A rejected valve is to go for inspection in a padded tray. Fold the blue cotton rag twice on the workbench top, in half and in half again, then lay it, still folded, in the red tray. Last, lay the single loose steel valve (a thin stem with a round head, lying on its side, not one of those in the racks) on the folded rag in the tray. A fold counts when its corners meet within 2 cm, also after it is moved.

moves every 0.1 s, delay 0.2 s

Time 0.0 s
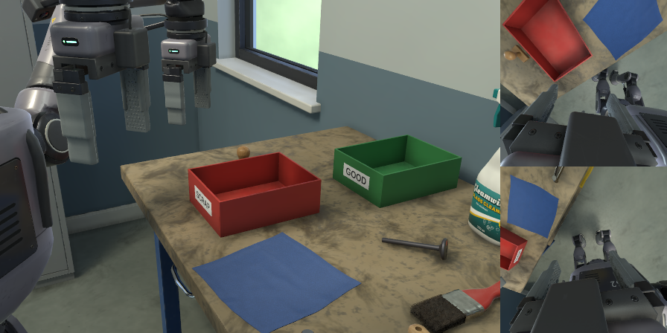C524 R462550378500600499468499405094e410511330 L472566457499600500468500405094e417524500

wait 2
L500500502499500500500
L501500504498499499500
L502500507497498499500
L503500509495497499500
L503501511494497499500
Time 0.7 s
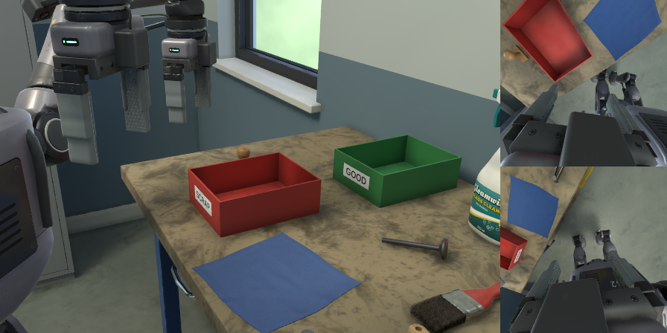C524 R462550378500600499468499405094e410511330 L472566459500600497470498405094e416526502

L504503514493497499500
L505504515492496499500
L505505514491496499500
L506507514490497499500
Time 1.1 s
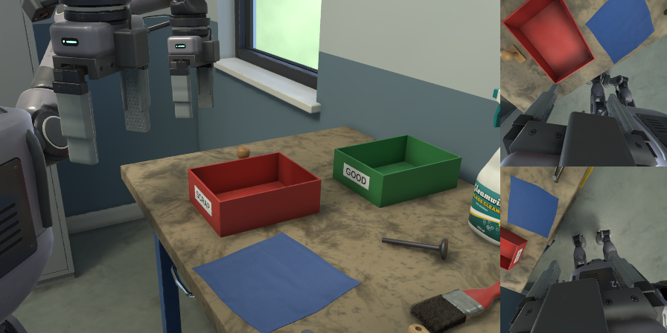C524 R462550378500600500468499405094e410511330 L474567464502599486475487404094e415533508

L507510513489498499500e501529515
L508512511489499500500e505533515
L510514508489500500500e508534513
L512515504489501500500e511533510
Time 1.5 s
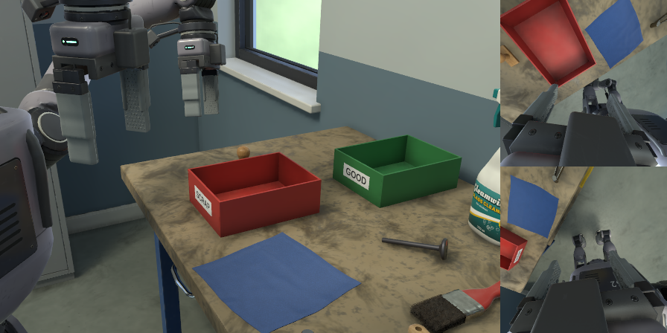C524 R462550378500600500468499405094e410511330 L477571470504595469477471407094e415546515

L514516499489502500500e516533507
L515517494490504501500e521532504
L516516489491506501500e525530501
L518514484493507500500e528527498
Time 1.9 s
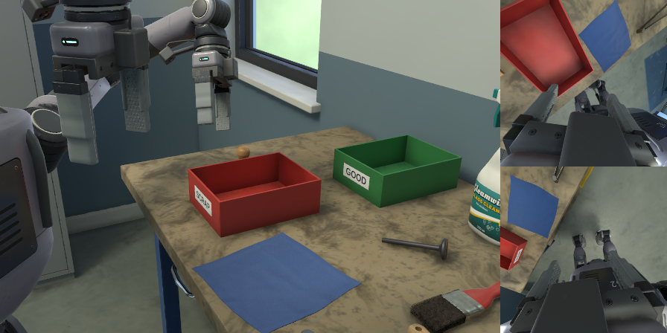C524 R462550378500600499468499405094e410511330 L483578470502588453474455414094e422561518

L519512479495508500500e531522495
L518510476497509500500e533516490
L518507474499510499500e534512488
Re500499500 L517505474501511499500e533506486
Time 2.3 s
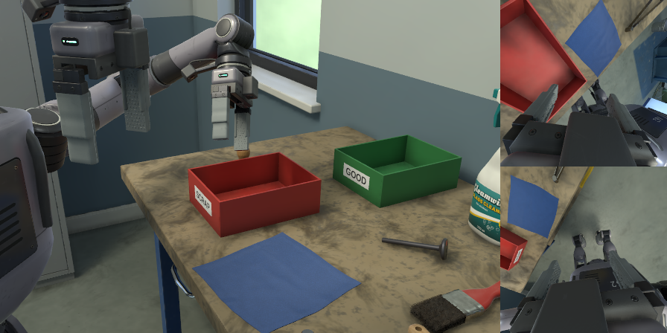C524 R462550378500600499468499405094e410511330 L492584461496584446464448422094e435571516

L515504477504511498500e529499484
Re500499499 L514502480506511497500e528493484
L513502483508510497500e523490484
L512500487510509496500e519485485
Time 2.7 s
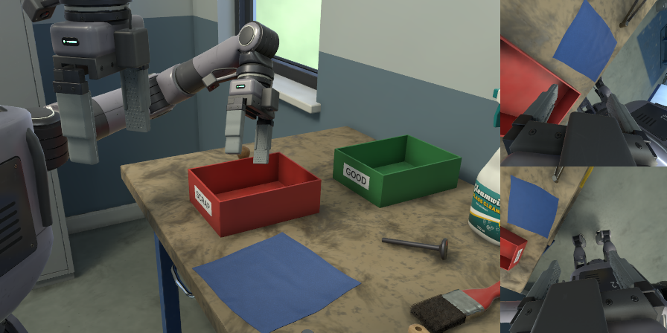C524 R462550377500600499468499405094e410511330 L499585450488587453449454427094e449571509

L511498490511509496500e517482485
L511495493511508496500e515482485
L510493496511506495500e513482486
L509491498511505495500e510481487
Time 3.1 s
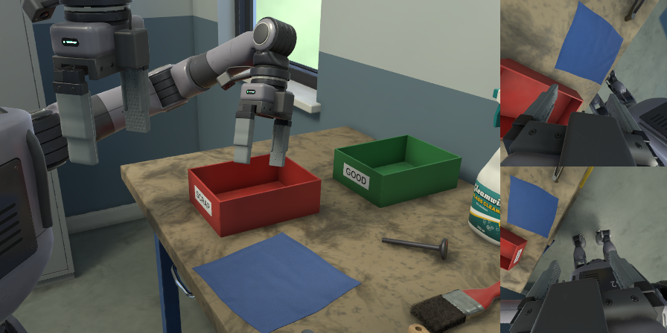C524 R462550377500600499468499405094e410512330 L504585446488594468438468429094e457564502

L509490500511504495500e507479488
L508490502511503496500e504479489
L507490503510503496500e503481490
L506489503509502496500e501484492
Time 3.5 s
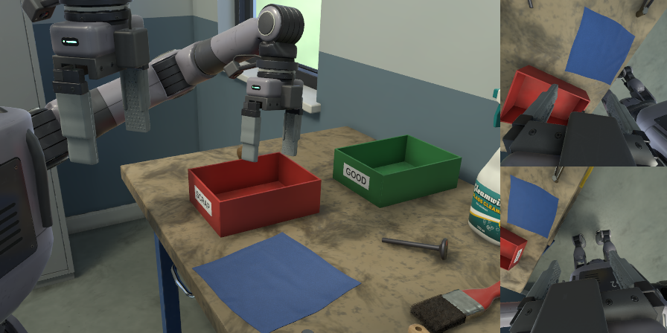C524 R462550377500600499468499405094e410511330 L508580446494599485432484429094e461555497

L504490504508501497500e500486493
L504492504506500497500e499488495
L503493503504500498500e498491497
L502495502503501499500
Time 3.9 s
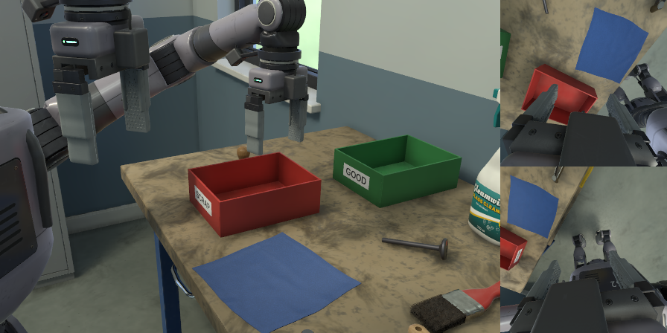C524 R462550378500600499468499405094e410511330 L510576448499600497430497429094e461549494

L501497501502501499500
L500499501
hold
hold
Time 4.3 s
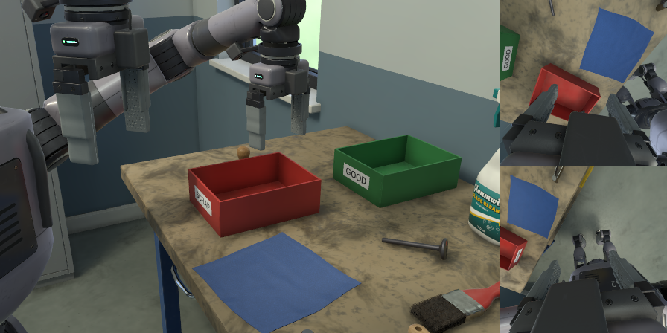C524 R462550378500600499468499405094e410511330 L510575449500600500429500430094e461547493

hold
L503509499500502500475
L506519499500505500460
L507526499500506500460
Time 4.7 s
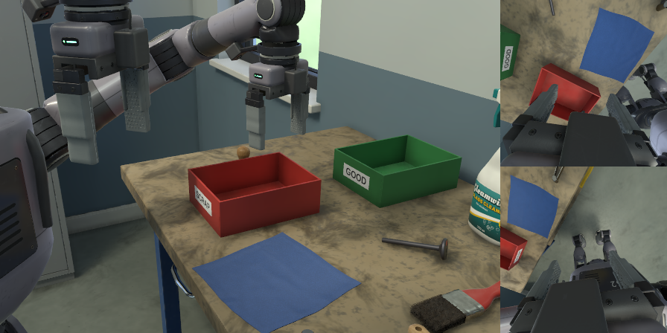C524 R462550377500600499468499405094e410511330 L511576448500600500428500430094e461548493

L506529499500507500460
L505536499500506501460
L504540499499505501475e501511504
L503533500499504501500
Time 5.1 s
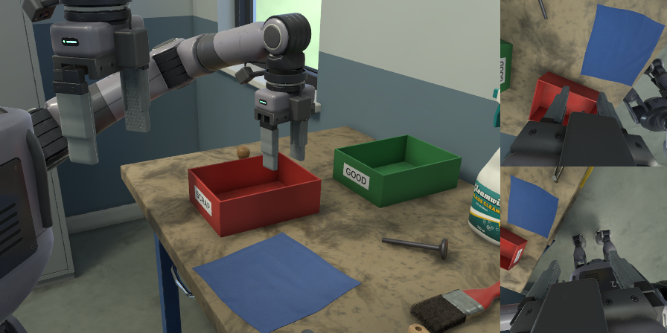C524 R462550378500600499468499405094e410511330 L514589448499600500422499438054e462553494

L502522500
L501512500
L500506500
L500503500
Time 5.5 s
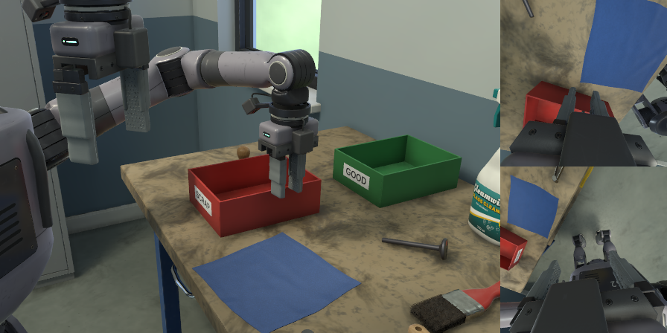C524 R462550378500600499468499405094e410511330 L515601448498600499420498440029e462556495

L500502500500501500500
hold
hold
hold
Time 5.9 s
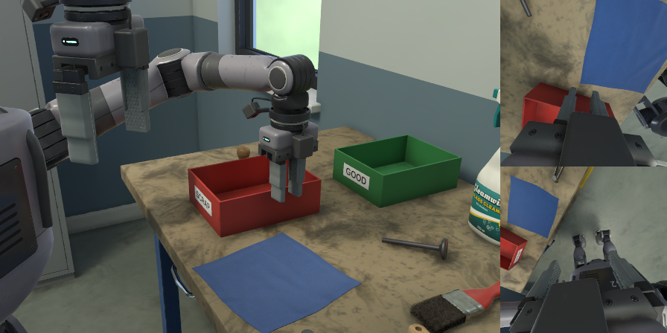C524 R462550378500600499468499405094e410511330 L515601448498600499419498441029e462556496

L500510499
L500521499500501500500
L500530500
L500532499
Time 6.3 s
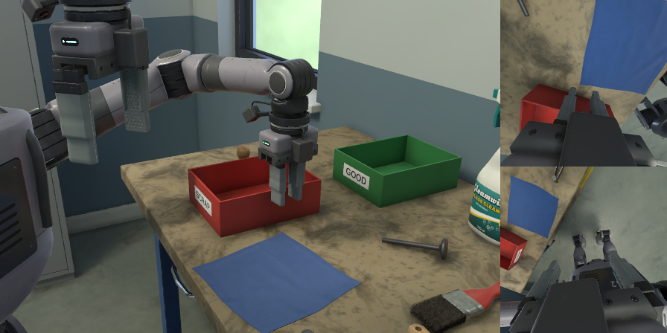C524 R462550377500600499468499405094e410511330 L515606448498600499419498441029e462558496

L499526499500501500500
L499519500
L500511501
L500505501
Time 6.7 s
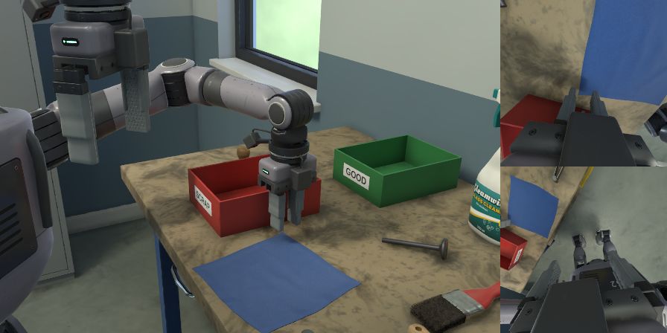C524 R462550378500600499468499405094e410511330 L514617447498600499418498442029e463562497

L500502500
L500502499
Le500496499
L500500500
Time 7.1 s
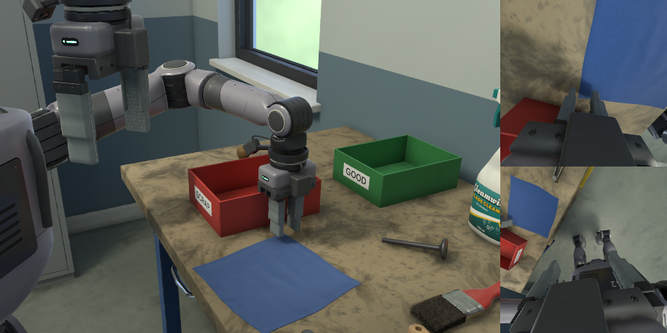C524 R462550378500600499468499405094e410511330 L514619447498600499418498442029e463562497

hold
hold
L500506501
L500511502
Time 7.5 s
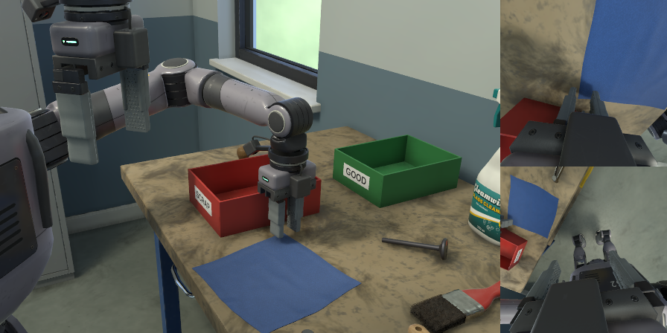C524 R462550378500600499468499405094e410511330 L514619447498600499418498442029e463561497

L500508502
hold
hold
L500502499
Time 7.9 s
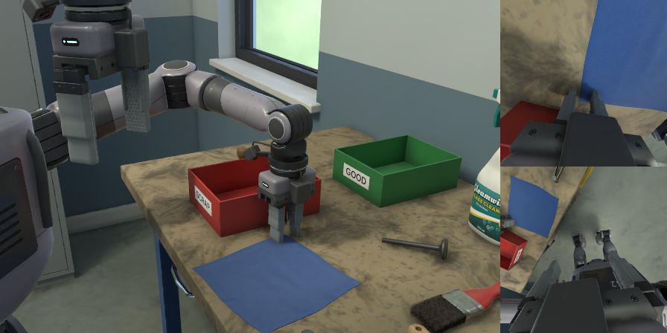C524 R462550378500600499468499405094e410511330 L514622448498600499418498442029e463562497

L501503499500500500488
L500503500
L500503501500500500480
hold
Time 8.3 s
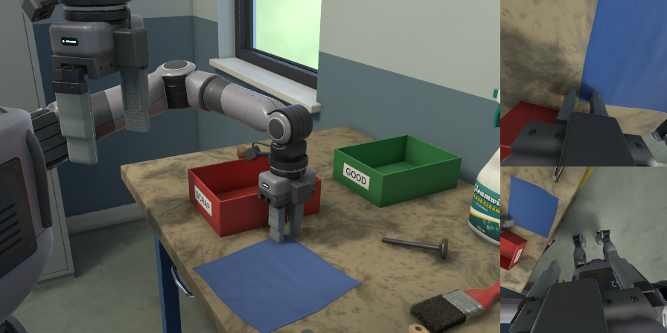C524 R462550377500600499468499405094e410511330 L515622448498600499418498442029e463563497

L500503500500500500471
hold
L500503501
hold
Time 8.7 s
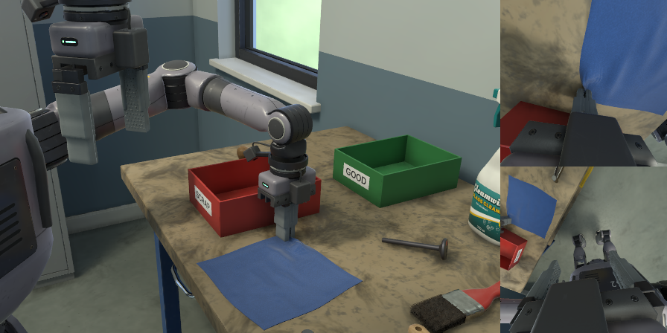C524 R461550378500600499468499405094e410511330 L515622448498600499418498442003e463563497

hold
L496492499
L492480495
L487472489
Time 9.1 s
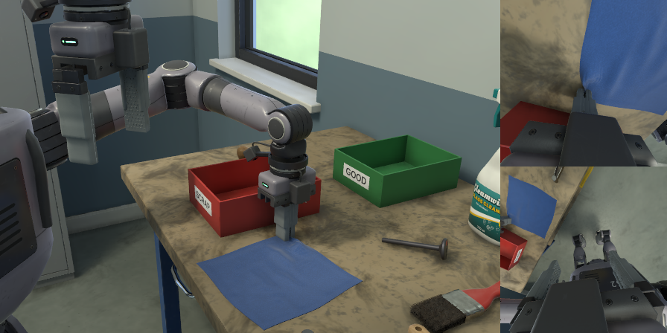C524 R462550378500600499468499405094e410511330 L513620447498600499418498442003e462562497

L482472484
L477476481
L473482479500499500500
L471489477e499490498
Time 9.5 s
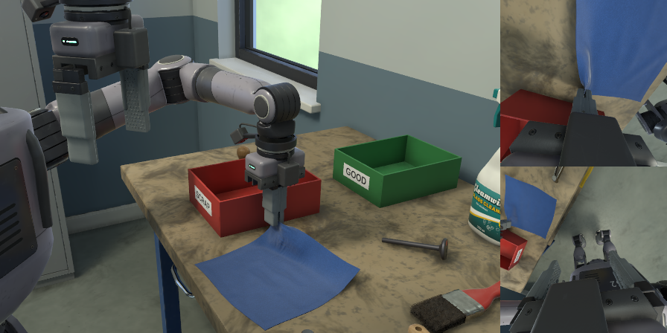C524 R462550378500600499468499405094e410511330 L506609441499600499418498442003e461559497

L470495475500500500500
L469501475
L470506477500500500500
L478509482
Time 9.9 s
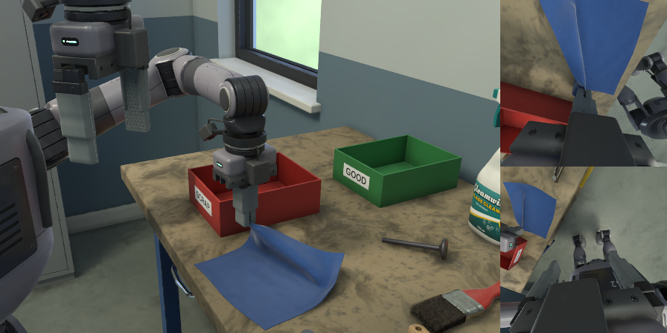C524 R462550378500600499468499405094e410511330 L493607431499600500419499442003e462556496

L485509488
L491506493
L496502497
L499501498500500499500
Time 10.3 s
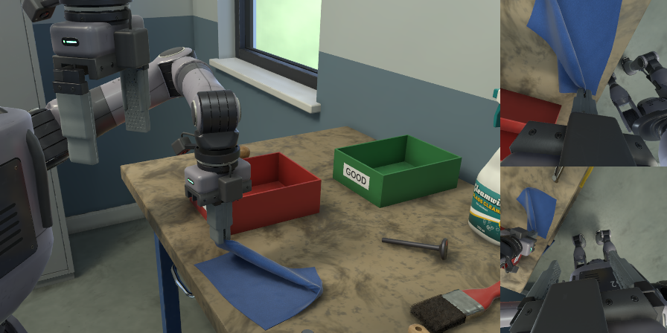C524 R462550378500600499468499405094e410511330 L485610425499600500419500442003e464556494

L499501499
hold
L500500500
hold
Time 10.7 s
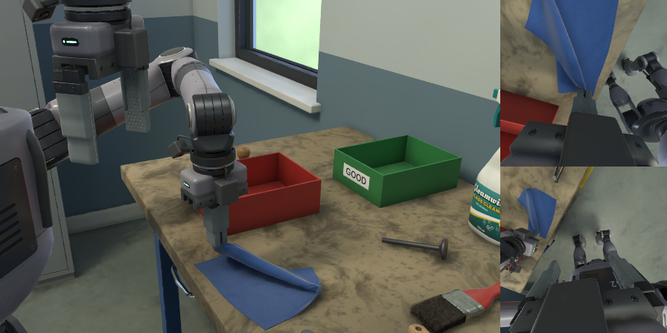C524 R462550378500600499468499405094e410511330 L485611425500600500419500442003e464555493

hold
L496507500
L492514500
L491517500
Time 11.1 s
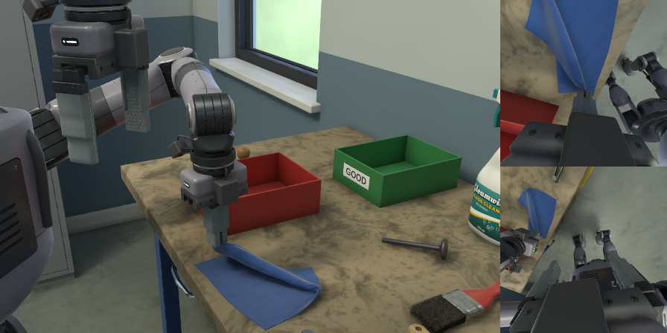C524 R462550377500600499468499405094e410511330 L484612424500600500419500442003e464556494

L492516499
L494515498
L496513497500501500524
L498507498
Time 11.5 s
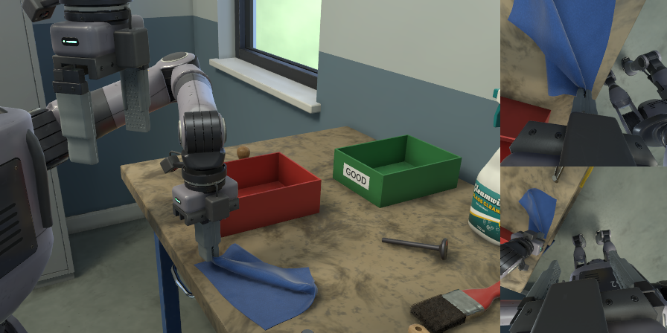C524 R462550378500600499468499405094e410511330 L480620424500600500419500442003e465558494

Le500496498
L500499500
hold
hold
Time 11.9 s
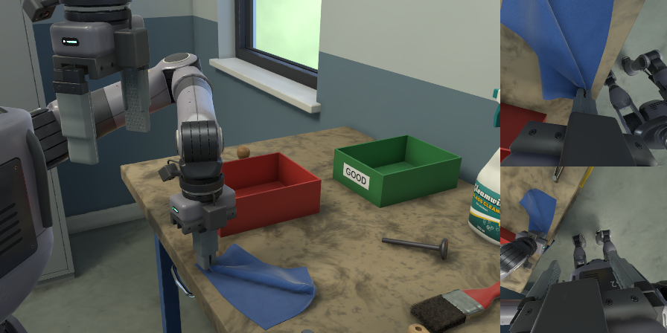C524 R462550378500600499468499405094e410511330 L480621424500600500418500442020e465558493

hold
hold
hold
L496491497500499500500
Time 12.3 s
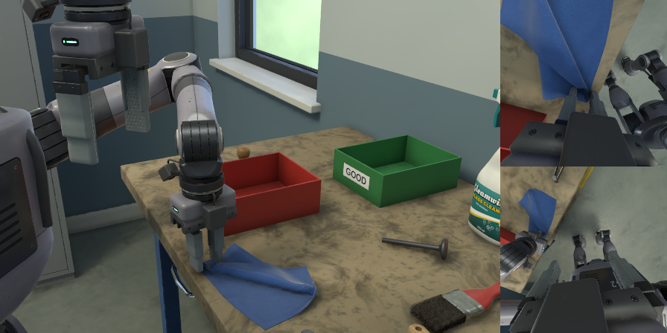C524 R462550378500600499468499405094e410511330 L480620423500600500418500442027e465558493

L495482494500497500500
L507477496500492500500
L520476500500487500500
L527480502500485500500
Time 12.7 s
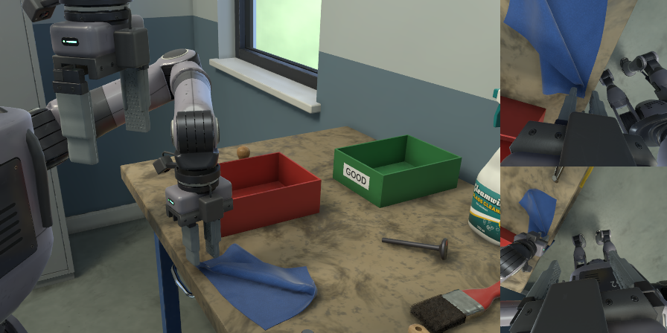C524 R462550377500600499468499405094e410511330 L480614422500600500422500437027e465555492

L527485503500484500500
L527488503500484500500
L527490502500484500500
L526492502500484500500e504495492
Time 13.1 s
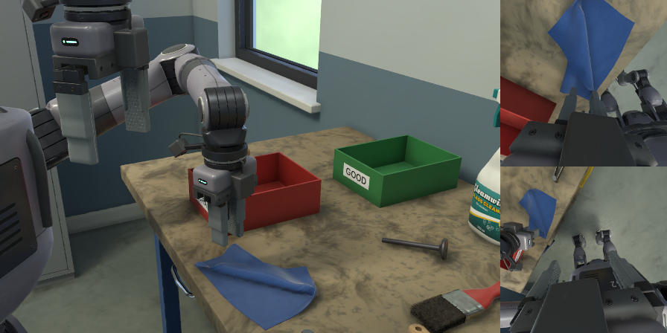C524 R462550378500600499468499405094e410511330 L492606423500600500439500421027e466553490

L525494503500484500500e503493492
L525496503500484499500
L524498502500484499500
L523500502500484500500
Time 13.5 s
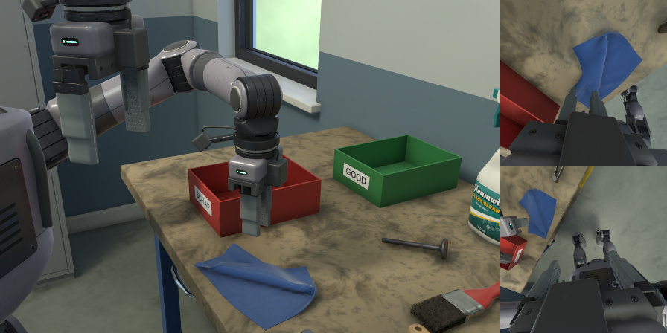C524 R462550378500600499468499405094e410511330 L505603424500600500464500407027e468551486

L522501502500484500500
L522502502500483499500
L522502502500484499500
L519502502500486500500
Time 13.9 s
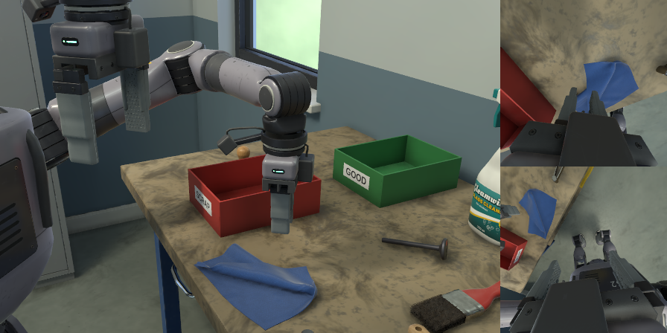C524 R462550378500600499468499405094e410511330 L514603425500600500485500401027e471551482

L515502502500489500500
L509501501500493499500
L505500500500496499500
L503500500
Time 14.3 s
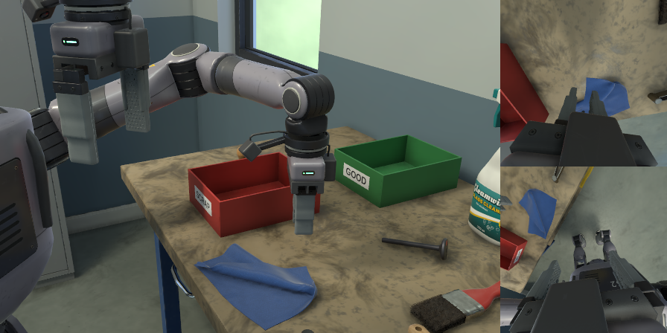C524 R462550378500600499468499405094e410511330 L521604425500600500503500400027e472551479

L502500500500499500500
hold
L500500500
hold
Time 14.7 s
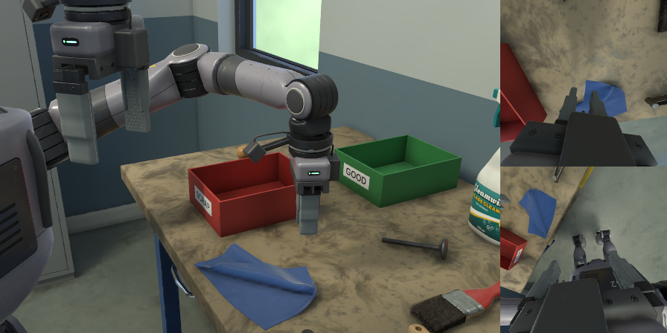C524 R462550378500600499468499405094e410511330 L521604425500600500505500400027e473551478

hold
L498512496499498500500
L496525492499496500500e502506500
L496532492499496500500e503507499
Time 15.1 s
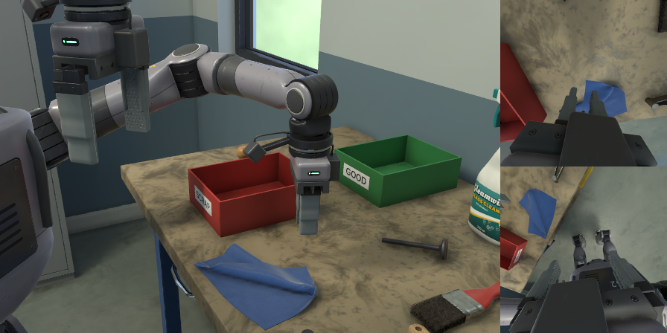C524 R462550378500600499468499405094e410511330 L521608424500600499507499400027e473552479

L496532492498497500500
L498529495
L500523499500500500491
L499512500500500500500
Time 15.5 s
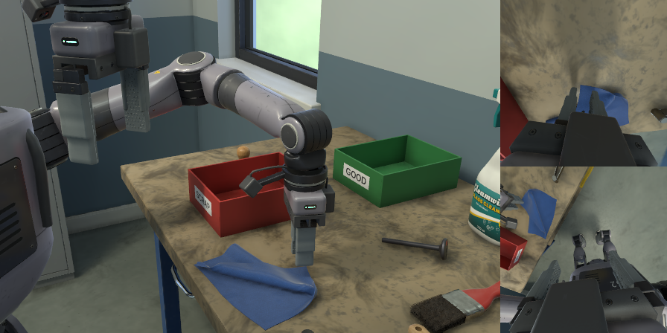C524 R462550378500600499468499405094e410511330 L520620422500600497511497401027e474556478

L498503500500500500483
L500503501500500500500
L501503501500500500473
hold
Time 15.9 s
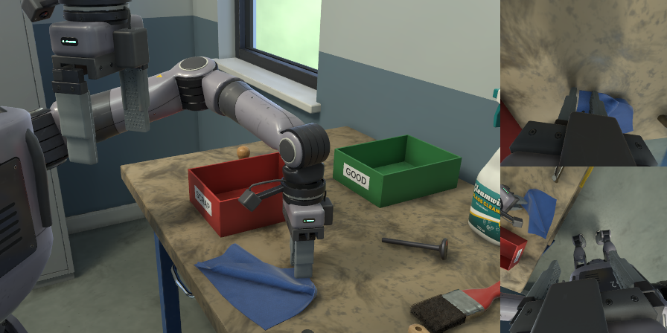C524 R462550377500600499468499405094e410511330 L520622421501600497511497401003e475558478

L499503501
hold
hold
L498494499501507500500
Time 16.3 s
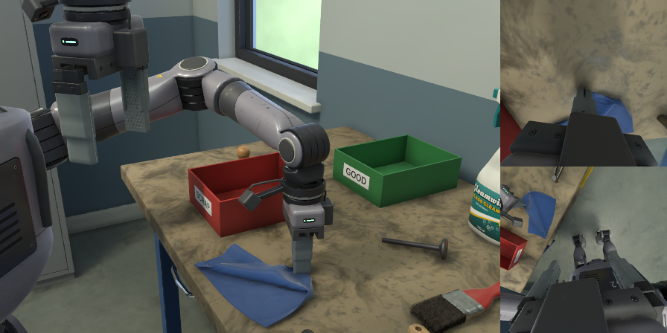C524 R462550377500600499468499405094e410511330 L519622421501600497511497401003e475558479

L497486496501514500500
L496482492501517500500
L495482490501517500500
L494484488501517500500e501491492
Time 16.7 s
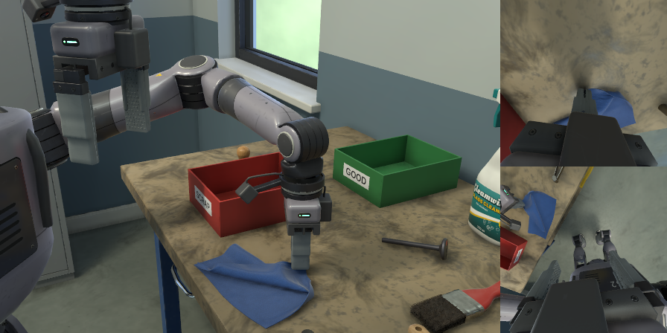C524 R462550378500600499468499405094e410511330 L518618420501600498494498400003e475556478

L492486485500517500500e501490491
L491489483500518500500
L490491482501518500500
L490494480501517500500
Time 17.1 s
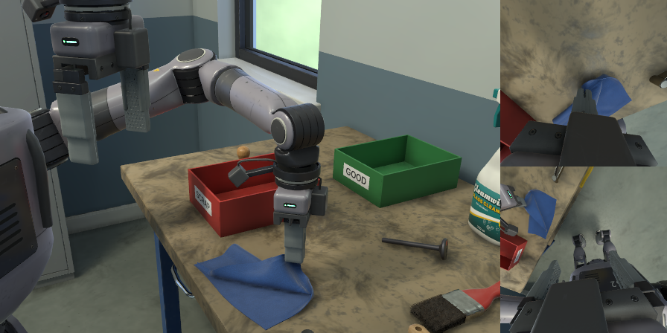C524 R462550377500600499468499405094e410511330 L515611413500600498467498406003e475553474

L490496479500517500500
L489498479500517500500
L489500480501517500500
L489503480501517500500
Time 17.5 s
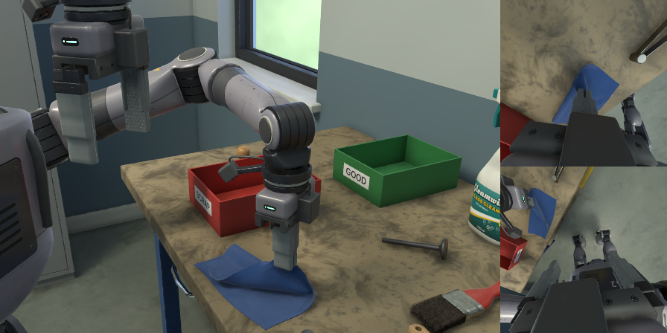C524 R462550378500600499468499405094e410511330 L510609404500600499444499417002e477552469

L490505480500517500500
L492506483500515500500
L494506487500512500500e502499490
L496504492500507500500
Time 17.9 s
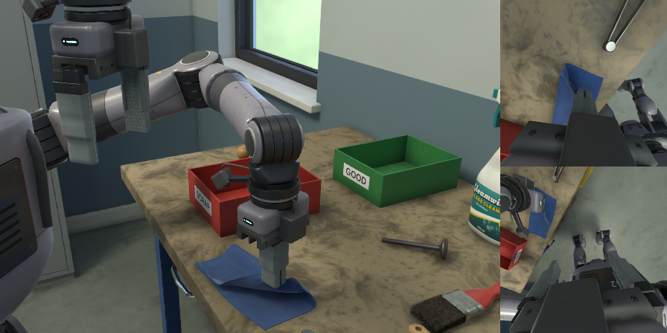C524 R462550378500600499468499405094e410511330 L506611396500600500425500434002e479553463

L498502496500504500500
L499501498
L499501499500501500500
hold
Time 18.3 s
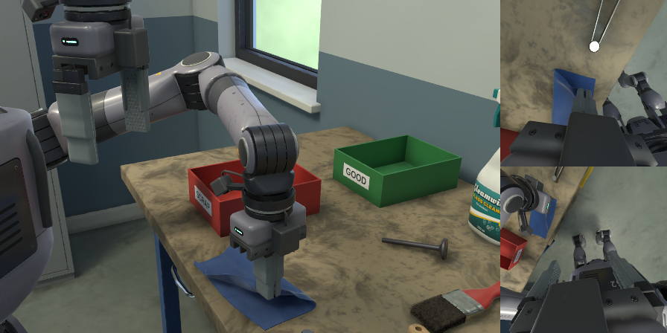C524 R462550378500600499468499405094e410511330 L505612394500600500420500440002e479552461

L500500500
hold
hold
L496508494
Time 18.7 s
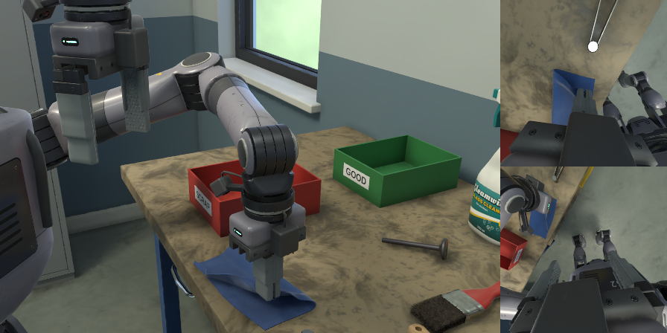C524 R462550378500600499468499405094e410511330 L505613394500600500419500441002e479552461

L492516488
L493519488
L496517491500500500524
L498510496
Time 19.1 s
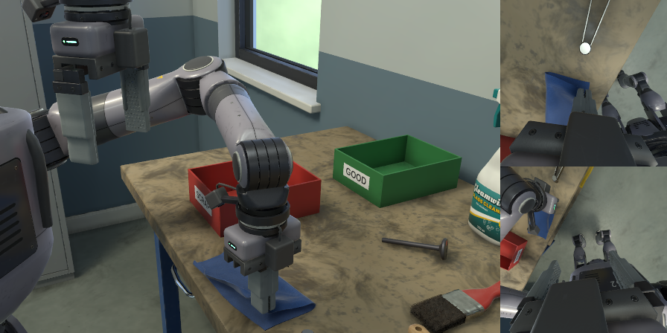C524 R462550377500600499468499405094e410511330 L502618390500600500419500441002e481554457

L499502499
hold
hold
hold
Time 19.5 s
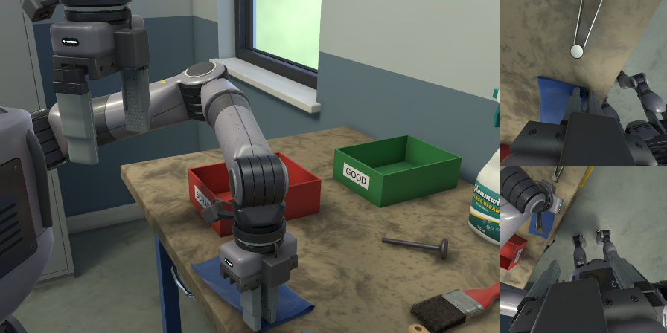C524 R462550378500600499468499405094e410511330 L502620389500600500419500441026e481555456

hold
hold
L495491498500499500500
L491482497500497500500
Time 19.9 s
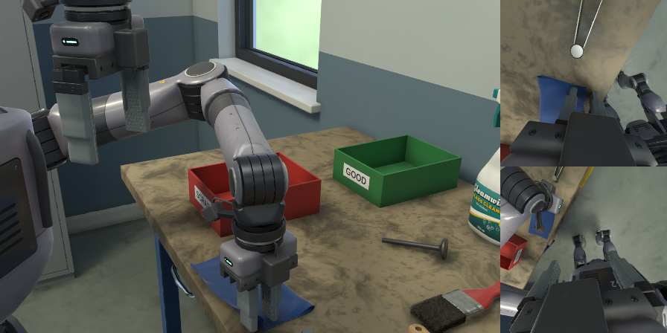C524 R462550378500600499468499405094e410511330 L502620389500600500419500441026e481555456

L491479504499492500500
L494481514499486500500e493486515
L496485519500483500500e493488517
L496489518500483500500e494494517
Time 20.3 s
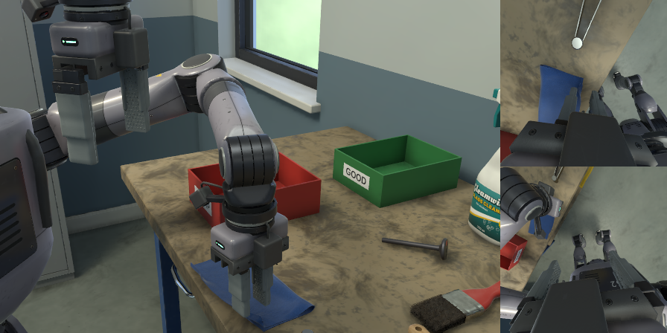C524 R462550378500600499468499405094e410511330 L498612391500600500427500431026e479551460

L496492517500484501500e494496517
L497494518500484501500
L497495518500483500500
L496496518500483500500
